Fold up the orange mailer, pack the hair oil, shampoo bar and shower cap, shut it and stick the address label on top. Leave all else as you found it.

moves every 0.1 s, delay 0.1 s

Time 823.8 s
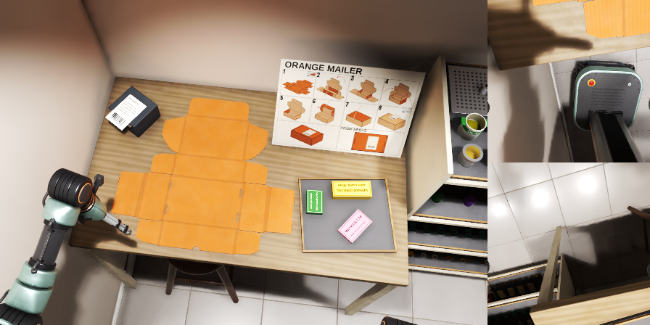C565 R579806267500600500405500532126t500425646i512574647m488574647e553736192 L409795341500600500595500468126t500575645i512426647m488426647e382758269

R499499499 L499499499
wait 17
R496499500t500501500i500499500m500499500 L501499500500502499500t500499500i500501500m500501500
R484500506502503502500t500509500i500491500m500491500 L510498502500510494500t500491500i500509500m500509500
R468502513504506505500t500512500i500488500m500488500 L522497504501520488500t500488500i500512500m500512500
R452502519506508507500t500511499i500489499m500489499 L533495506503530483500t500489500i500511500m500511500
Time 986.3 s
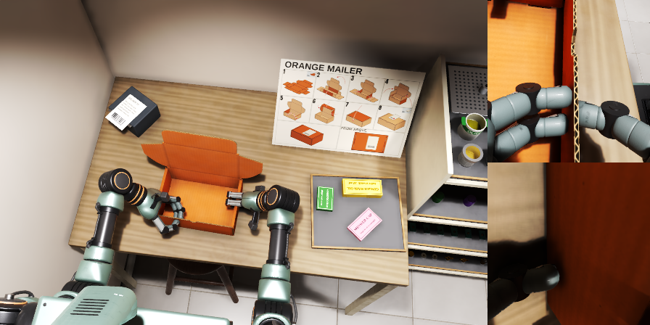C565 R497845373446580526417444502012t500485627i512514629m488514628e519793279 L455835355567571477480487403000t500510628i512495630m488494630e405794290

hold
hold
Rt500513495i500487491m500482488
R500499500500500500500
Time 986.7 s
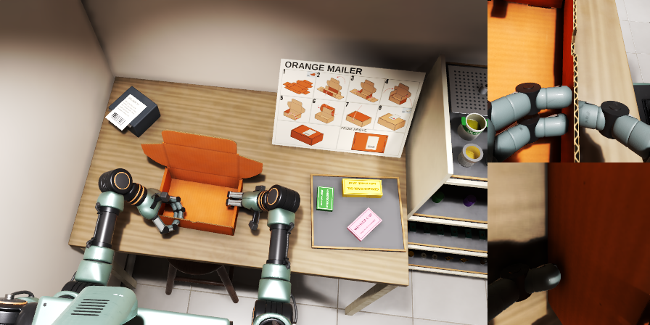C565 R497844373446580526417444502011t500485628i512514630m488514629e519793279 L455835355567571477480487403000t500510628i512495630m488494630e405794290

hold
hold
Rt500512495i500486490m500483488
R500499500500500500500
hold
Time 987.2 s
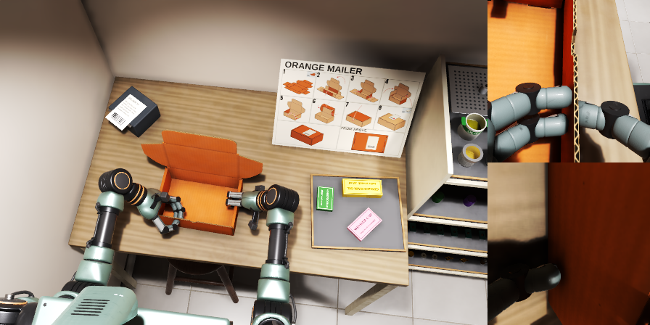C565 R497844373447581526417445502011t500485628i512514630m488514629e518793279 L455835355567571477480487403000t500510628i512495630m488494630e405794290

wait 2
Rt500509497i500488491m500486491
Rt500504499i500495497m500494497
Rt500499500i500501500m500501500
Rt500498500i500502500m500502500
Rt500496500i500503500m500503500
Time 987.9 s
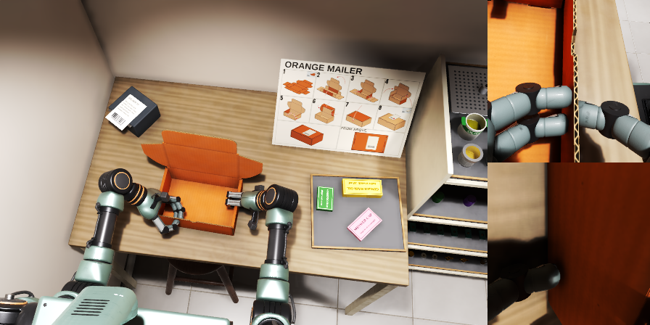C565 R497844373448582526416446502012t500485628i512514630m488514630e518793279 L455835355567571477480487403000t500510628i512495630m488494630e405794290

Rt500495500i500504499m500503499
R500499499t500492501i500509500m500508500
Ri500509500m500509500
Rt500495501i500505501m500506501 Li500514490
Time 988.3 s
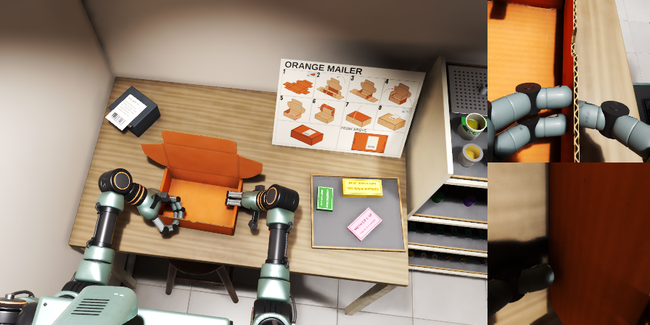C565 R497844373447581526416445502023t500479628i512520630m488519630e518793279 L455835355567571477480487403000t500510628i512495630m488494630e405794290

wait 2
Rt500498501
hold
Rt500497501
hold
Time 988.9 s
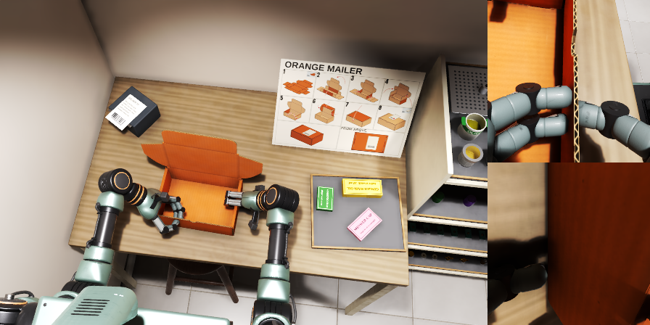C565 R497844373447581526416445502032t500476629i512525631m488525630e518793279 L455835355567571477480487403000t500510628i512495630m488494630e405794290

R499501501499501498500t500497501
R498502502498502492500
R497503502497503488500t500497501
R495503501496503487500
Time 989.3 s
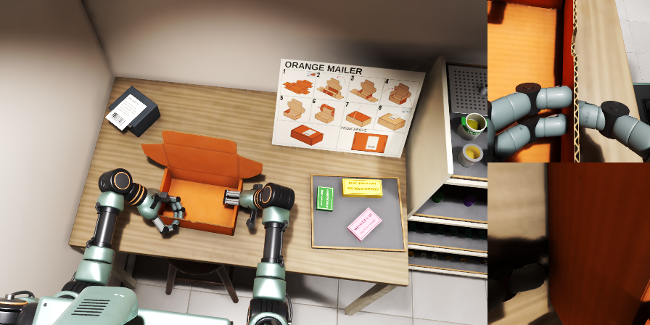C565 R497845373454585525412452505034t500474630i512525631m488525630e516793279 L455835355567571477480487403000t500510628i512495630m488494630e405794290

R495502501495503486500t500498501
R496501501496502487500t500499500
R498500500498501492500t500501500
Rt500502499
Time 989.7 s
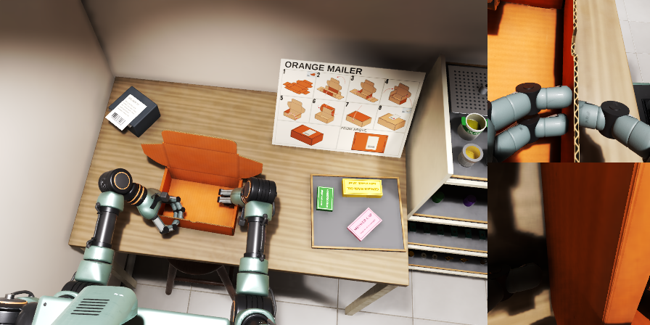C565 R495846374472594521405469510035t500472630i512525631m488525630e507792282 L455835355567571477480487403000t500510628i512495630m488494630e405794290

hold
hold
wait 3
R498499500
hold
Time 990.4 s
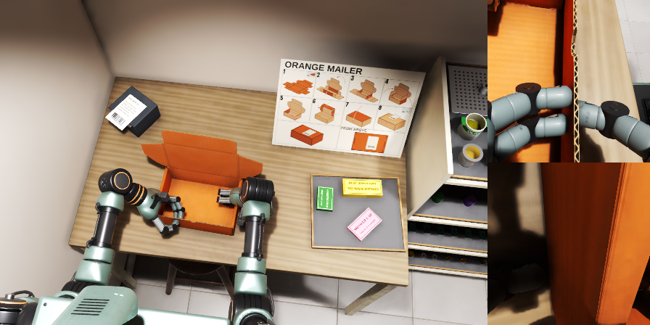C565 R495846374473594521405470510034t500474629i512525631m488525630e506791282 L455835355567571477480487403000t500510628i512495630m488494630e405794289

hold
hold
Rt500505500i500495500m500495500
R500500499
Ri500495500m500495500
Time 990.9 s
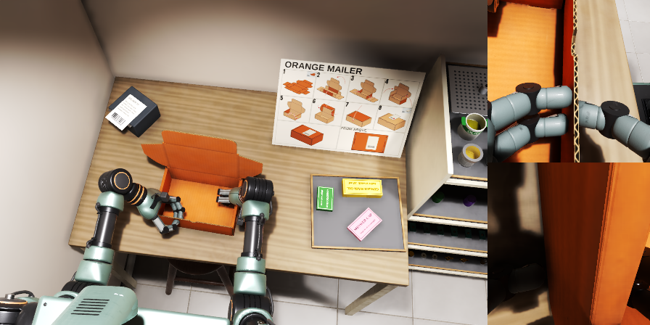C565 R495846374473594521405470510032t500475629i512524631m488524631e505791282 L455835355567571477480487403000t500510628i512495630m488494630e405794289

Rt500502500i500495500m500495500
Rt500497500i500495500m500495500
Rt500497500i500495500m500495500
Ri500495500m500495500
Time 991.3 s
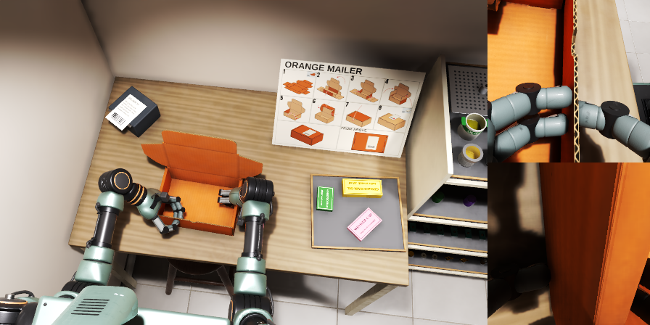C565 R495846374473594521405470510022t500478630i512517631m488518631e505791282 L455835355567571477480487403000t500510628i512495630m488494630e405794289

Ri500495500m500495500
Ri500495500m500495500 Lt500484489i500515489m500514491
Ri500495500m500495500
Ri500495500m500495500
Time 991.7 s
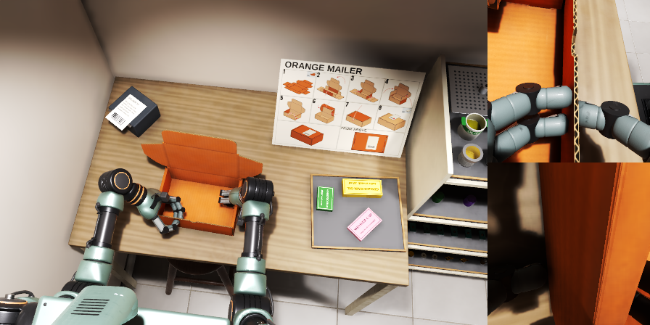C565 R495846374473594521405470510019t500476630i512512631m488512631e505791282 L455835355567571477480487403000t500510628i512495630m488494630e405794289

Ri500494500m500495500
Rm500495500
Rt500509498i500497498m500497498
Rt500517494i500492494m500493495
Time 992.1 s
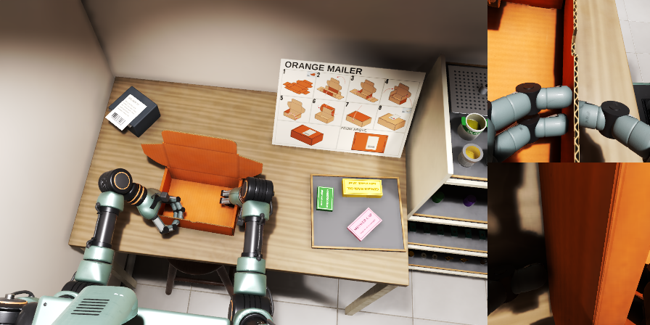C565 R495846374473594521405470510013t500475630i512505631m488506631e505791282 L455835355567571477480487403000t500510628i512495630m488494630e405794289

Rt500521490i500488491m500488492
Rt500520488i500486490m500487491
Rt500521488i500484490m500485491
hold
R499499500t500520487m500485490
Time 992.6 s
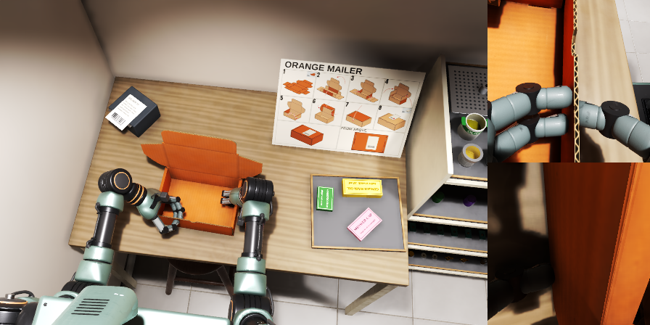C565 R496846374474594521405471511006t500482629i512505630m488505630e505791282 L455835355567571477480487403000t500510628i512495630m488494630e405794289

Ri500484489
R500500499
R501500499501500503500
R502499499502499506500
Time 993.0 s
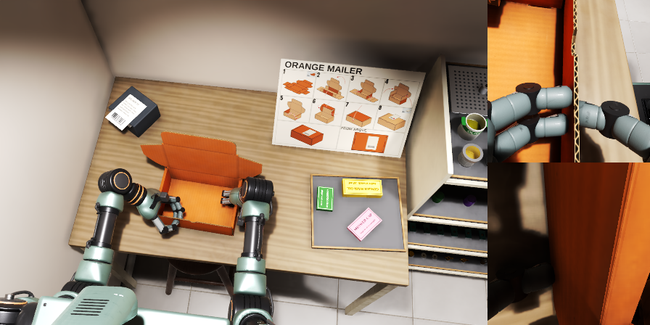C565 R496846374473594521405471511005t500482630i512505631m488505630e505791282 L454835355567571477480487403000t500510628i512495630m488494630e405794289

R503499499502498508500
R503498499502498508500
R504498499503498508500
R504498499503498508500i500482487m500483488
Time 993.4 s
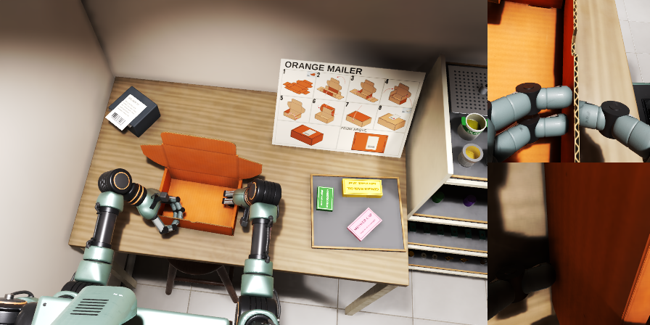C565 R496846374464590523408461508006t500482630i512506632m488506632e509792281 L454835355567571477480487403000t500510628i512495630m488494630e405794289

R504498499503498508500
R505497499503498508500
R505497499503499506500i500481485m500482486
R504498500502499504500
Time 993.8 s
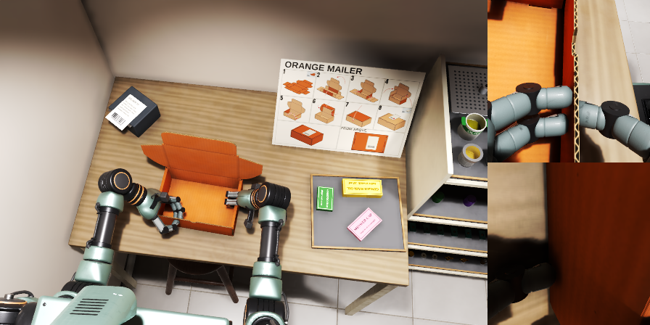C565 R496846373455586525412452505007t500482630i512507633m488507633e514793280 L455835355567571477480487403000t500510628i512495630m488493630e405794289

hold
R503498500
hold
R500500499500500500500
hold
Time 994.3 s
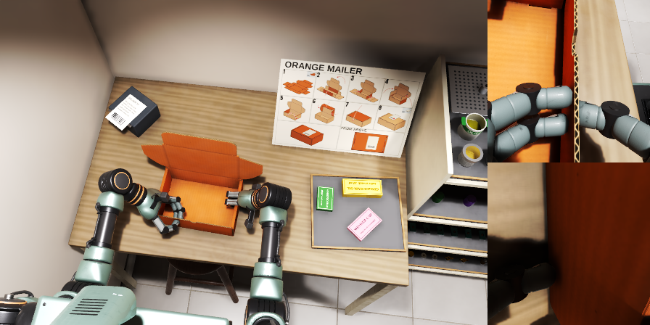C565 R496846373455586525412452506007t500482629i512507633m488507633e515793279 L455835355567571477480487403000t500510628i512495630m488493630e406794289

Rt500519488m500481485
R501499499
R500499499500500500500
hold
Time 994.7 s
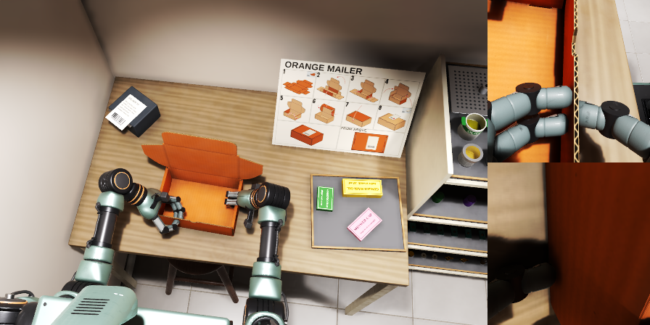C565 R496846373456587525412454507007t500482629i512507633m488507633e514793280 L455835355567571477480487403000t500510628i512495630m488494630e405794290

hold
hold
R500499499500500500500
hold
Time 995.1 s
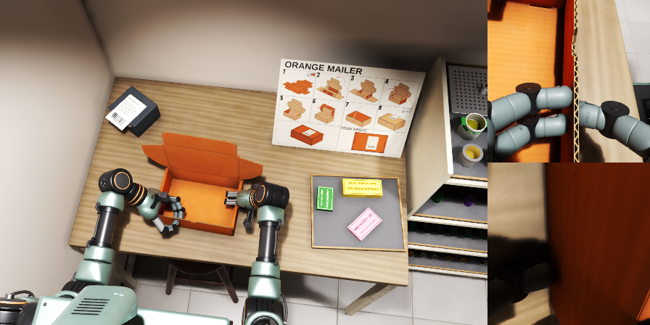C565 R496846373458587524411455507007t500482629i512507633m488507633e513793280 L455835355567571477480487403000t500510628i512495630m488493630e405794289

Li500515488m500514492
hold
Rt500517491i500483488m500484488 Lt500486491i500513490m500512493
Rt500507497i500492495m500492495 Lt500494496i500506496m500505497
Rt500499500i500501500m500500501 L498502497t500501500i500499500m500499500
Rt500498500i500502500m500502500 L498502497499499501500t500502500i500498500m500498500
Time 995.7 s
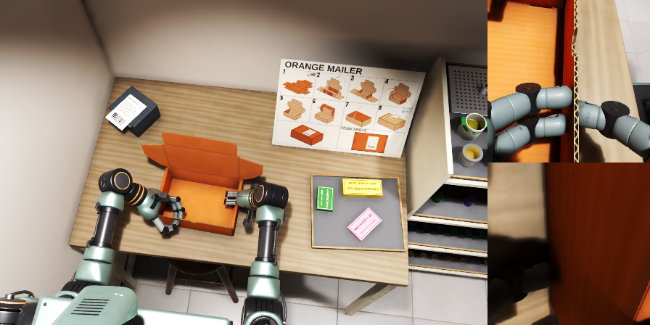C565 R496846373458588524411456508008t500482630i512507633m488507633e513793280 L455835355567571477480487403000t500510628i512495630m488493630e405794289

Rt500497499i500503499m500503499 L498502498t500503500i500497500m500497500
Rt500496500i500504499m500504499 Lt500504500i500496500m500497500
Rt500496500i500510499m500511499 Lt500510501i500487500m500489500
Rt500501500i500508499m500508499 Lt500512500i500484500m500486500
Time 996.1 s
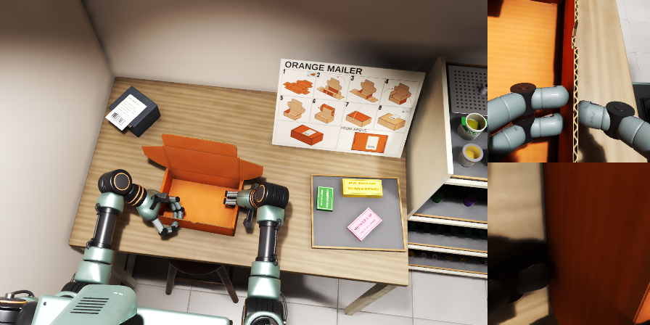C565 R496846373458587524411455507015t500478629i512511632m488511632e513793280 L454836355566571477481486403007t500514629i512491630m488489630e405794289

Rt500504500i500505499m500505499 Lt500509500
Ri500501499m500501499 Lt500505500
Rt500503500 L500498500t500502501
hold
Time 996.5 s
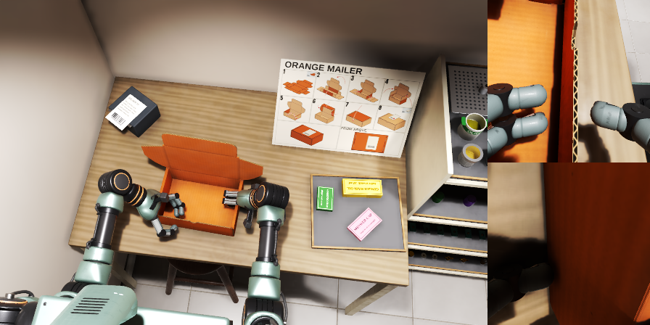C565 R496846373458587524411455507019t500481629i512517631m488517631e513793280 L454836355566571477481486403031t500525629i512476630m488477630e405794289

hold
hold
R503497500502499502500t500501500
R505495501504498504500 L500498498500499499500
R505495500507499500500
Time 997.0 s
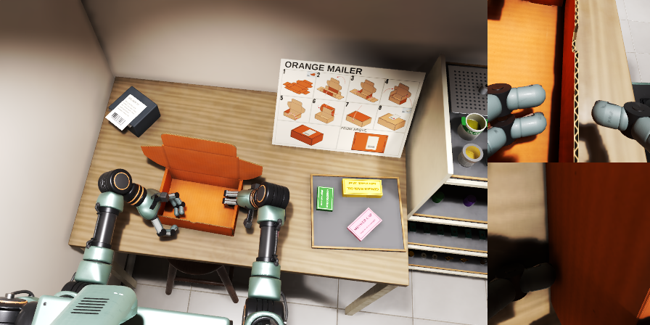C565 R497845373457587525412454506018t500482629i512517631m488517631e514793279 L454836355566571477481486403032t500525630i512476630m488476630e405794289

R502496498509502494500 L499496498500499500500
R499496497510503492500m500499500 L496491499
R499495497511503491500 L491486501
R501495498510502493500 L489483503
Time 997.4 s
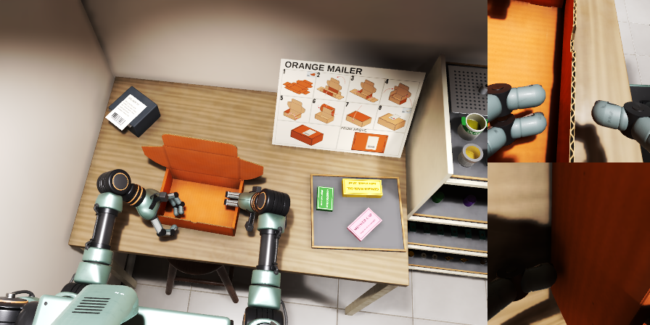C565 R498844373461585536409458502017t500483629i512517631m488517631e512795273 L454834355567571478482486403032t500525630i512476630m488476630e405794288

R505496499509501495500 L488483503501501501500
R510498498 L482484501510505504500
R515499496 L474484498520510508500
R523499494 L466480494527513513500
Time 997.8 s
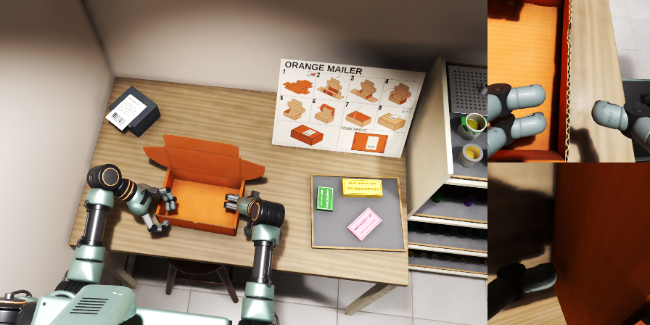C565 R500843373469583546406465499017t500483629i512517631m488516631e510796267 L447827356564574480480492402032t500525630i512476630m488476630e401794289

R531499493 L461475492530515516500
R535499492 L465475492526514515500
R534499493 L473479492520511512500
R534500493 L485487495511506507500
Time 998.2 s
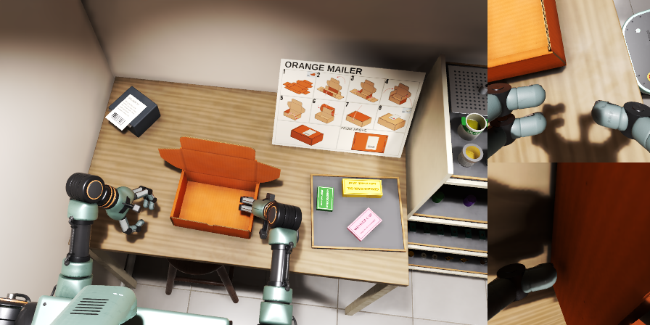C565 R512842371469583546406465499017t500483629i512517631m488516631e521797265 L432818354545589503459523412032t500525630i512476630m488476630e396797279

R533500494 L494495498
R525499495
R516499497
hold
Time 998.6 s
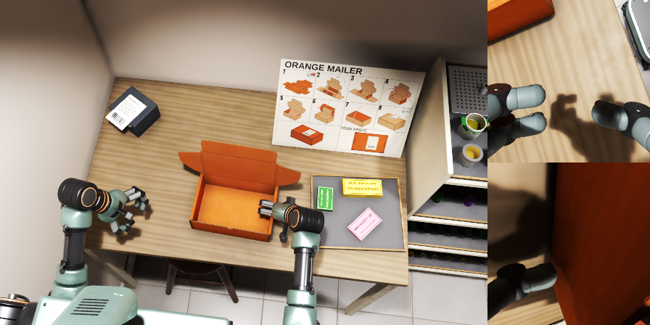C565 R525843369468583546406465499017t500483629i512517631m488516631e534795263 L428815353540591509453529417032t500525630i512476630m488476630e394797277

R501499498
hold
hold
R499499500502500500500t500496500i500504500m500504500
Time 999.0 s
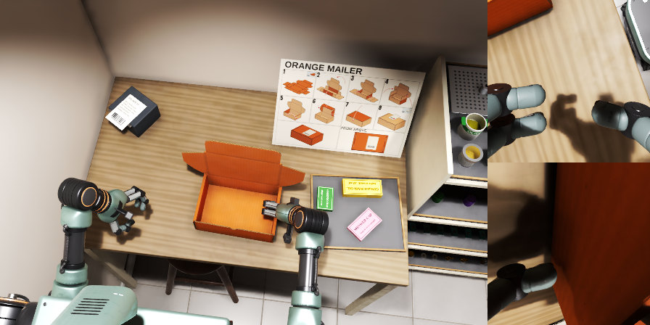C565 R527843368468583546406465499017t500483629i512517631m488516631e536795262 L428815353540591509453529417032t500525630i512476630m488476630e394797277

R498499500504500500500t500492500i500507500m500508500
R498499499504500500500
R499496499503500500500
R499484499497500501500
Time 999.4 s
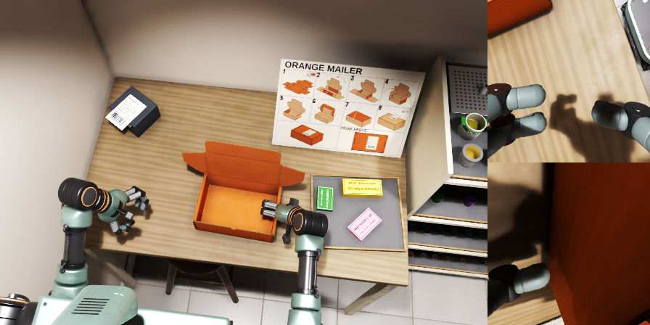C565 R527842369468581550406465498029t500476629i512522631m488522631e535795261 L428815353540591509453529417032t500525630i512476630m488476630e394797277

R499469500489500503500
R500455499485502504500
R501450495484507506500
R504460483484519509500
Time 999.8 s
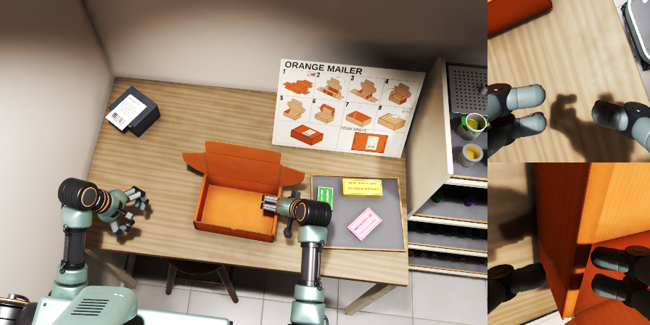C565 R526831368466585540408462503032t500475629i512524631m488524631e538793266 L428815353540591509453529417032t500525630i512476630m488476630e394797277

R508477470485531512500
R510487462484537513500 L500499498
R511491460483538514500
R511494461482537513500
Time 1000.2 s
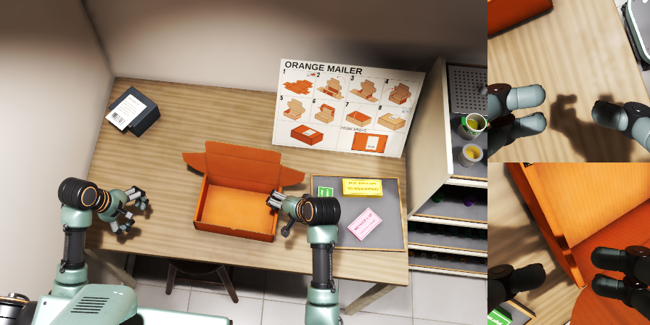C565 R530819357467588534425454548032t500475629i512524631m488524631e548790261 L428815353540591509453529417032t500525630i512476630m488476630e394797277

R511496461480537513500
R510498464481533511500
R508499470484527509500
R504499482490515506500
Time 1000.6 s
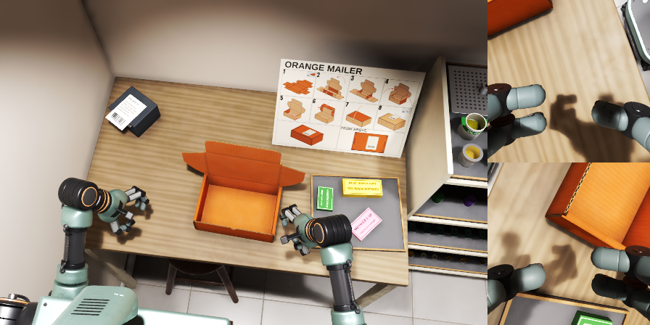C565 R535818341467591526471464588032t500475629i512524631m488524631e563782248 L428815353540591509453529417032t500525630i512476630m488476630e395797277

R501498493496505502500
hold
R499499500
Lm500499501
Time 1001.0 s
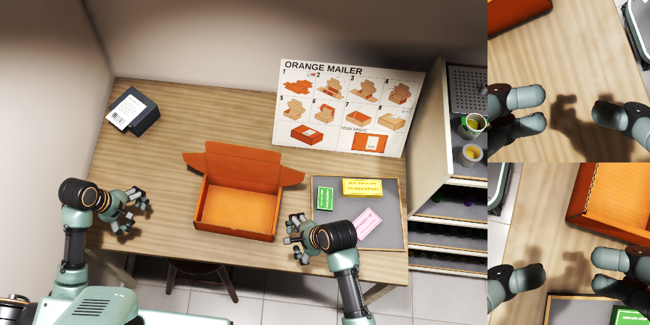C565 R536818336466591523485471594032t500475629i512524631m488524631e568778246 L428815353540591509453529417032t500525630i512476630m488476630e395797277

Lt500505506i500495506m500494506
Lt500519514i500479515m500479515
Lt500536516i500462516m500462516
Lt500537510i500459509m500459509
